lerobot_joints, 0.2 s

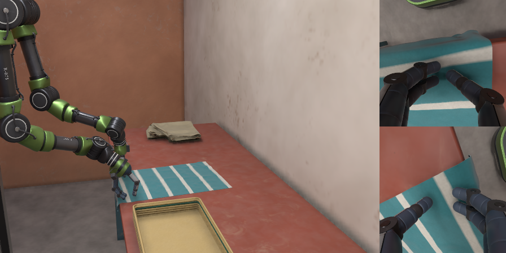R joints -28 -7 77 -60 -44 -97, 467 -123 822, 25 -8 -97, -91 32 -26, 28, tips 0 -23 146, 12 22 146, -12 22 146. L joints -22 4 71 -31 -78 -75, 459 107 820, 0 -18 -98, 25 95 -17, 8, tips 0 13 146, 12 -11 147, -12 -12 147. Torso joints 807. Base. Camera 356 -1619 1539, 23 93 -28, 97 -24 0
{"right_j1.pos": -27.6, "right_j2.pos": -7.0, "right_j3.pos": 77.0, "right_j4.pos": -60.1, "right_j5.pos": -43.7, "right_j6.pos": -96.9, "right_grip.pos": 22, "right_thumb_x.pos": 0.0, "right_thumb_y.pos": -23.1, "right_thumb_z.pos": 145.5, "right_index_x.pos": 11.5, "right_index_y.pos": 21.8, "right_index_z.pos": 146.4, "right_middle_x.pos": -11.5, "right_middle_y.pos": 21.8, "right_middle_z.pos": 146.4, "left_j1.pos": -21.5, "left_j2.pos": 4.2, "left_j3.pos": 70.7, "left_j4.pos": -31.1, "left_j5.pos": -78.1, "left_j6.pos": -74.7, "left_grip.pos": 6, "left_thumb_x.pos": 0.0, "left_thumb_y.pos": 13.2, "left_thumb_z.pos": 145.5, "left_index_x.pos": 11.5, "left_index_y.pos": -11.5, "left_index_z.pos": 146.6, "left_middle_x.pos": -11.5, "left_middle_y.pos": -11.9, "left_middle_z.pos": 146.7, "t1.pos": 806.7, "forward.pos": 0.0, "left.pos": 0.0, "turn_left.pos": 0.0}

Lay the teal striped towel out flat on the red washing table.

{"right_j1.pos": -27.6, "right_j2.pos": -7.0, "right_j3.pos": 77.0, "right_j4.pos": -60.1, "right_j5.pos": -43.7, "right_j6.pos": -96.9, "right_grip.pos": 22, "right_thumb_x.pos": 0.0, "right_thumb_y.pos": -23.5, "right_thumb_z.pos": 145.6, "right_index_x.pos": 11.5, "right_index_y.pos": 22.3, "right_index_z.pos": 146.9, "right_middle_x.pos": -11.5, "right_middle_y.pos": 22.1, "right_middle_z.pos": 146.9, "left_j1.pos": -21.5, "left_j2.pos": 4.2, "left_j3.pos": 70.5, "left_j4.pos": -31.0, "left_j5.pos": -78.0, "left_j6.pos": -74.7, "left_grip.pos": 8, "left_thumb_x.pos": 0.0, "left_thumb_y.pos": 14.3, "left_thumb_z.pos": 146.0, "left_index_x.pos": 11.5, "left_index_y.pos": -11.8, "left_index_z.pos": 146.7, "left_middle_x.pos": -11.5, "left_middle_y.pos": -12.3, "left_middle_z.pos": 146.8, "t1.pos": 806.5, "forward.pos": -0.2, "left.pos": 0.1, "turn_left.pos": 0.0}
